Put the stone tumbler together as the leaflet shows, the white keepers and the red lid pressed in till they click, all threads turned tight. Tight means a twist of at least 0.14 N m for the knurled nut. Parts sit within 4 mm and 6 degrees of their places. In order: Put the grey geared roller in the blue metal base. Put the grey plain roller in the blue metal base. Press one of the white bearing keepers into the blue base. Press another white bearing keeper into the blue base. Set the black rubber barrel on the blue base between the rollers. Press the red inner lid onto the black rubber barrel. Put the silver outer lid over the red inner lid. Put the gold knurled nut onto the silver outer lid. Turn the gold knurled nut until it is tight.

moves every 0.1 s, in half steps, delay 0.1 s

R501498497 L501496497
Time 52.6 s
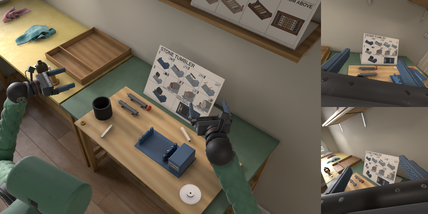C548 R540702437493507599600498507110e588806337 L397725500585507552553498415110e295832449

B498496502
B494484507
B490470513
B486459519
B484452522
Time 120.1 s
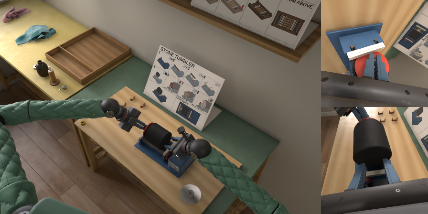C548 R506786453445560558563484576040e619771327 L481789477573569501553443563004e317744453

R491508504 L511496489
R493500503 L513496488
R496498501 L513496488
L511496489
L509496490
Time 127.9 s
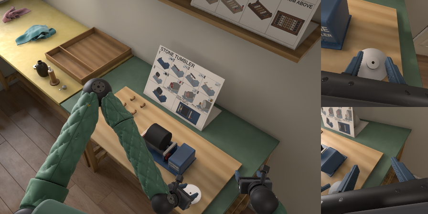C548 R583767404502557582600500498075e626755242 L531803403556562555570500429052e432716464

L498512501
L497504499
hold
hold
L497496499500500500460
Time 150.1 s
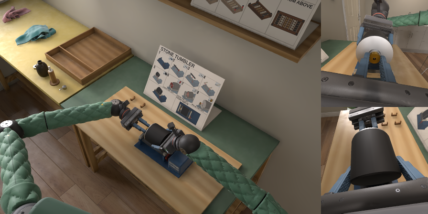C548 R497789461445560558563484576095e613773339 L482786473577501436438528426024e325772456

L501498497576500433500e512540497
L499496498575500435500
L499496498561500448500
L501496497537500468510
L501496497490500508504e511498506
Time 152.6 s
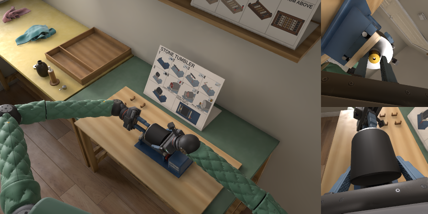C548 R496789461445560558563485576095e613774339 L482786473576500435533414538028e329750460

L500496496534500471489
L500496496566500443500
L499498498577500435500e502538499
L501496497578500432500
L501496497575500435500e504534500
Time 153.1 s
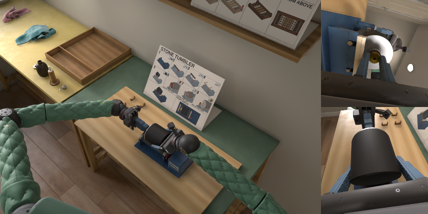C548 R496789461445560558563484576095e613773339 L482786473576501435494400492024e327756459

L501496497577500435491
L501496497576500433500
L499496498578500432500e506540498
L499496498579500434500
L499496498577500435500e508536499
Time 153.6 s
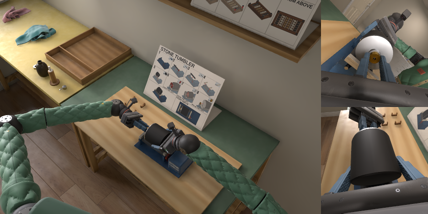C548 R496789461445560558563484576095e613773339 L482786473577501436444452433024e326765458

L501496497576502433500
L501496497578502432500e511536500
L501496497576500433500
L499496498577500435500
L499496498579502434500e511544496
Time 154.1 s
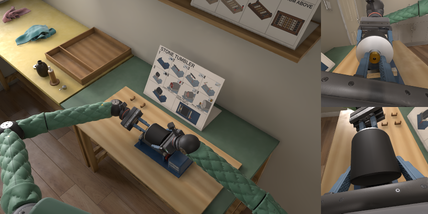C548 R496789461445560558563484576095e613774339 L482786473577501436443546432024e325774456

L499496498573502436500
L499496498559502448500e513530499
L499496498535500469510
L501496497490500508504
L501496497446500548500
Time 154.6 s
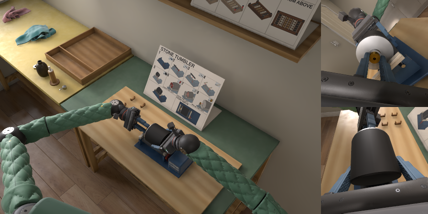C548 R496789462445560558563484576095e613774339 L482786473577500436473591468031e326782454

L499500496425500565500e507466512
L499496498423500565500
L501496497424500567500
L501498497425500567500e512470513
L501496497425500565500
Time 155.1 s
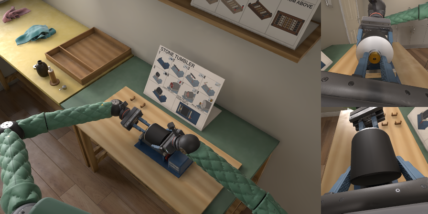C548 R496789461445560558563484576095e613774339 L482786473577501436437521425028e325774456

L501496497423500565500e513470512
L501498497424500567500
L499496498424500567500
L499498498423500565500e513474510
L501496497423498565500
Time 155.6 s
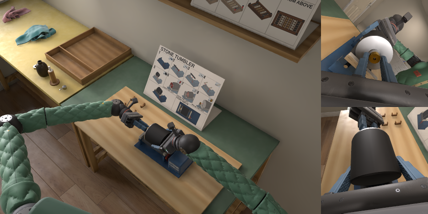C548 R496789461445560558563484576095e613773339 L482786473576500435454431445028e326765458

L501496497424500567500e515468511
L500496496425500567500
L501496497424500567500e517470510
L501496497427500564500
L501496497441500552500e520474511
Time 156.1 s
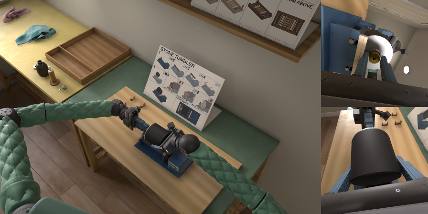C548 R496789461445560558563484576095e613773339 L482786473576500435511401512028e327755459

Re498502505 L499498498463500532489
L499496498512500491500
L499496496555500454500
L499498496574500438500
L501496497578500432500e504540500
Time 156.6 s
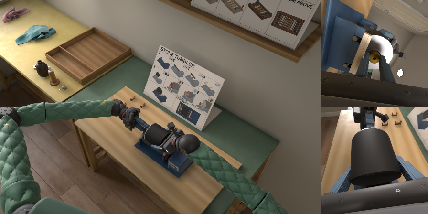C548 R496789461445560558563484576095e613773339 L482786473577501436502400501023e327756459

L501496497578502432500
L501496497577502435493
L501496497578500432504e509538501
L499496498578500432500
L499496498575500435500
